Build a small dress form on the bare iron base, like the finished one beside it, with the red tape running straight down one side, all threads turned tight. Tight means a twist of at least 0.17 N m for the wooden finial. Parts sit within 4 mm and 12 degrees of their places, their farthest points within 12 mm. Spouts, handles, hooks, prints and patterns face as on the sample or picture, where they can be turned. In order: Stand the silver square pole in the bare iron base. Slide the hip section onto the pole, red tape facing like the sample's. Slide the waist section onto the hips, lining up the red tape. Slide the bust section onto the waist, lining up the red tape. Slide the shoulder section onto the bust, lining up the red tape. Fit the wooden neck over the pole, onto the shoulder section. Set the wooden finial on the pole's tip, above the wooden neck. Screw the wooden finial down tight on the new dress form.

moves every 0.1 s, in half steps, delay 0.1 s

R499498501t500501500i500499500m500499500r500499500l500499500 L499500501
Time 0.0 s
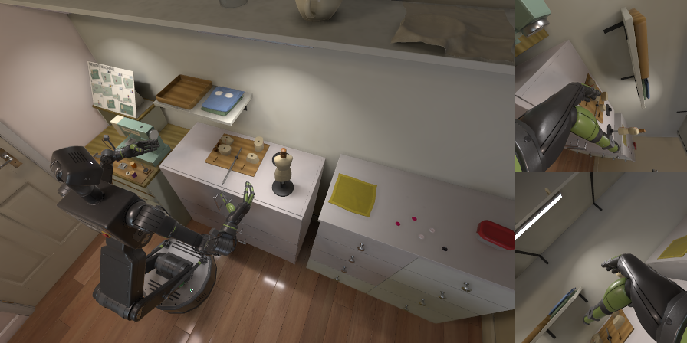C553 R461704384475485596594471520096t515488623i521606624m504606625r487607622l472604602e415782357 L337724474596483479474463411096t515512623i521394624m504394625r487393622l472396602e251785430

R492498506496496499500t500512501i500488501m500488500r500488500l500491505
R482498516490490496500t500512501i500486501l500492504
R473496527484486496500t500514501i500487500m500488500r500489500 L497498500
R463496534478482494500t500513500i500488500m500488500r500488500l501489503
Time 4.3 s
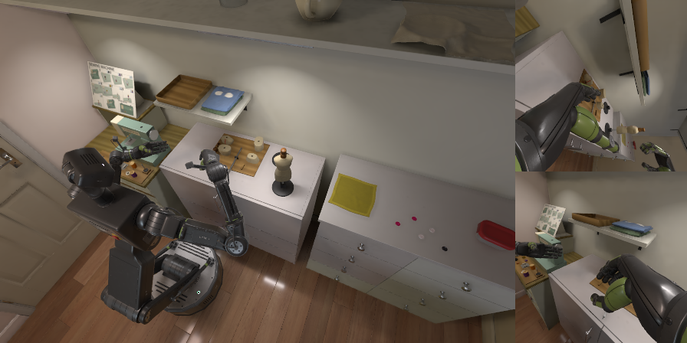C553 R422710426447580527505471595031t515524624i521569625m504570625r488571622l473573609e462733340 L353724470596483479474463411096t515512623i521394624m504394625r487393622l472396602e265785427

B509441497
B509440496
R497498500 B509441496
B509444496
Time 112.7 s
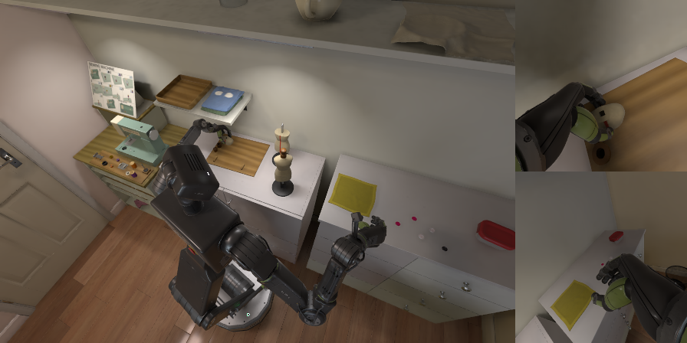C553 R582701346514557581598501483027t515526624i521568626m504568625r488568621l472571610e529741282 L428777534533593483452501412047t515486625i523424625m506424625r490460566l479461560e372733452

Li500505500
Lt500498500i500501500m500501500
Lt500488498i500503499m500505498r500500498l500500498
Lt501479497i499506499m500509498r500500497l501500497
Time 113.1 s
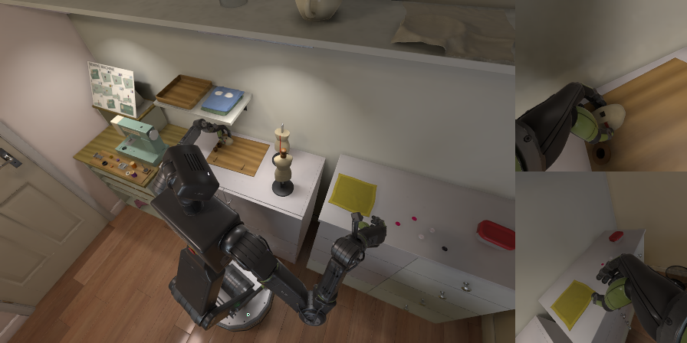C553 R582701346514557581598501483027t515526624i521568626m504568625r488568621l472571610e529741282 L428777534533593483452501412046t515488625i524428626m506425625r490460566l479461560e372733452

Lt501476496i499510498m500511497r500500497
Lt501478496r500500497l501499497
L499492499t501477495i499512497m499513496r500500497
L499482499r500500497l500500498
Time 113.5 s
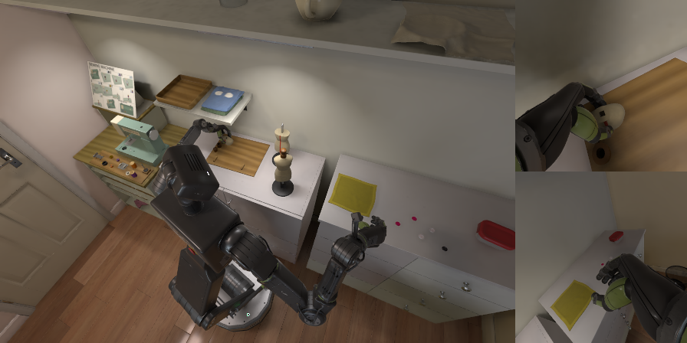C553 R582701346514557581598501483027t515526624i521568626m504568625r488568621l472571610e529741282 L428777534533593482452501412042t515484624i524428625m507426625r490460562l479460556e372732452

L501470499503500500500t502477495r500500497l500500498
L506460497508500500500
L510460493517500499500r500499497l500499498
L514462494525500499500
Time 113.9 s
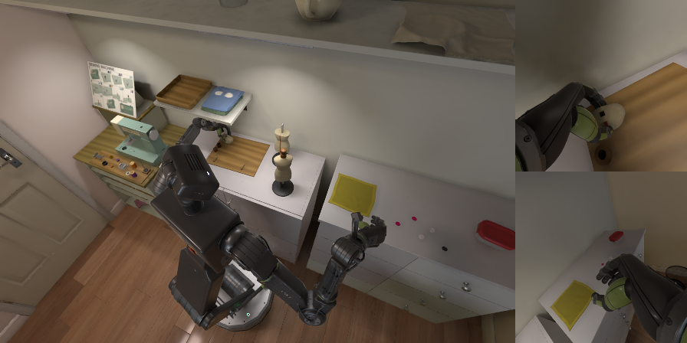C553 R582701346514557581598501483027t515526624i521568626m504568625r488568621l472571610e529741282 L429772534533593485452503412041t515484624i524429625m506427625r490460559l479460554e370732451

L518472492530500497500
L522480493534498496500r499499499l500499498
L528486490535498497500
L533490487535498497500
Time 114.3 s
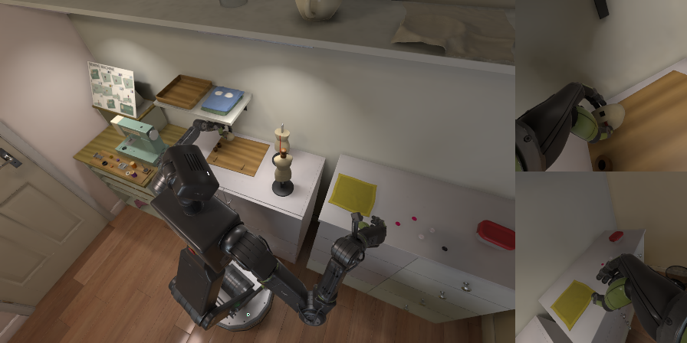C553 R582701346514557581598500483027t515526624i521568626m504568625r488568621l472571610e529741282 L432766534534594506453522415041t515484624i524429625m506427625r490459557l478459552e364734447

L543488483535494497500r500499499
L553486478533488500500
L562478470530482503500
L569470466524478506500
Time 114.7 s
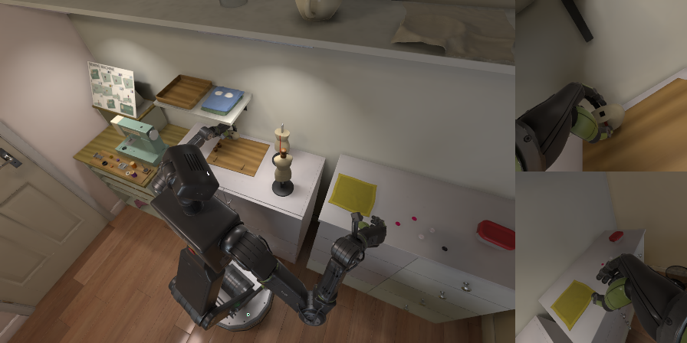C553 R582701346514557581598500483027t515526624i521568626m504568625r488568621l472571610e529741282 L442763531534589531457544421041t515484624i524429625m506427625r490458556l478459551e365742441

L573460461519472509500
L573452461513470512500
L576446458508470512500
L575440457502474510500
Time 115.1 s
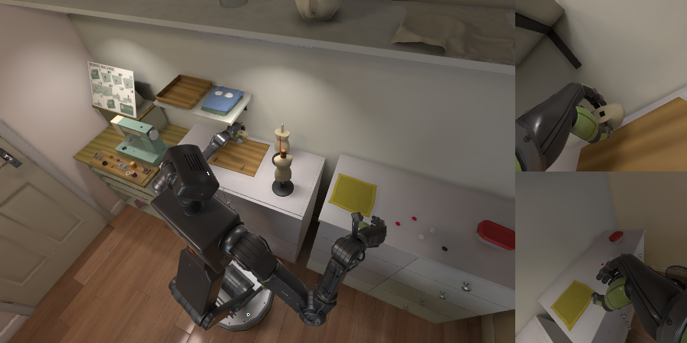C553 R583701346514557581598501482027t515526624i521568626m504568625r488568621l472571610e529741282 L457756524521585548469552421041t515484624i524429625m506427625r490458556l478459551e385755434

L575434457495480509500
L571432462489488506500
L568428464483498501500
L562428468479506497500e573452529
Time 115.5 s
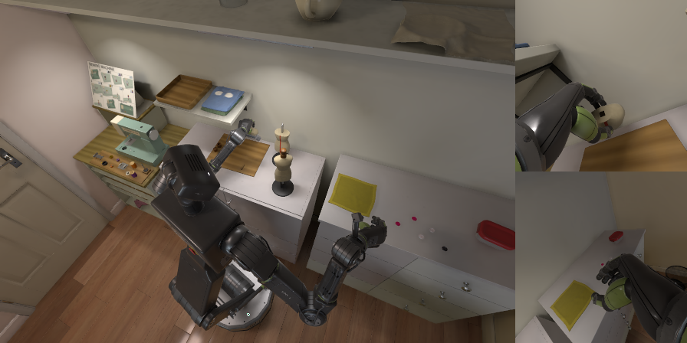C553 R583701346514557581598501482027t515526624i521568626m504568625r488568621l472571610e529741282 L473742515509588548479548415041t515484624i524429625m506427625r490458556l478459551e409753436

L557428471474512493500e551440542
L550432475471516490500e539436544
L543432480473518488500e532434543
L540436480471520487500e533438533
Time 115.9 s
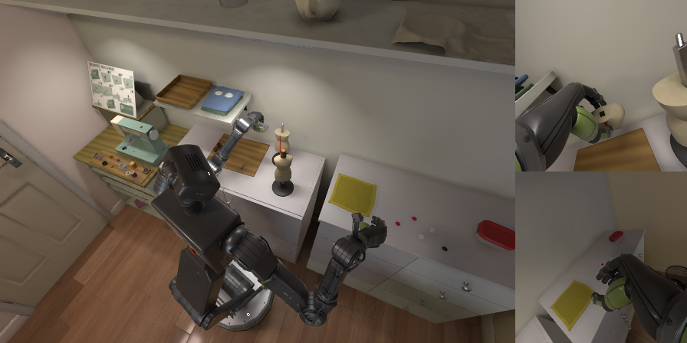C553 R583701346514557581598501483027t515526624i521568626m504568625r488568621l472571610e529741282 L487728509516594530474533409041t515484624i524429625m506427625r490457556l478459551e421741444

L539438481470518489500e532434530
L540440483470518489500e525428531
L540438483470516489500e520422532
L540436483470514491500e525420523
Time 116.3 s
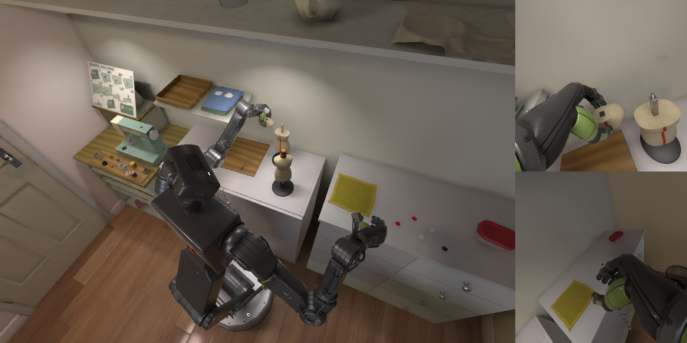C553 R583701346514557581598501482027t515526624i521568626m504568625r488568621l472571610e529741282 L497715504527596506463516408041t515484624i524429625m506427625r490458556l478459551e427726451

L539442481474510493500e526424516
L536450481478508494500e520434510
L523464486486504495500e512452508
L508482494491502498500
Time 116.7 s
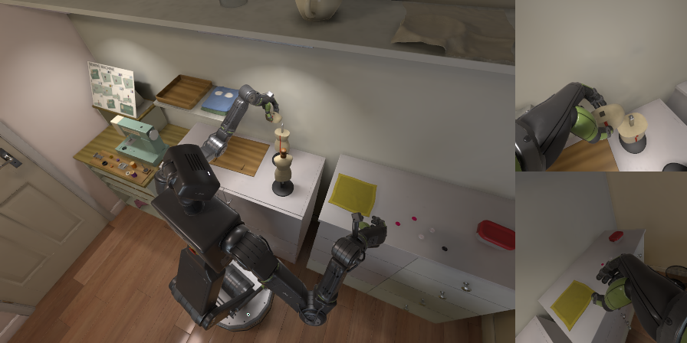C553 R583701346514557581598501482027t515526624i521568626m504568625r488568621l472571610e529741282 L506703499531594485456500410041t515484624i524429625m506427625r490458556l478459551e432710455

hold
hold
L496498502501500499500
L503498494
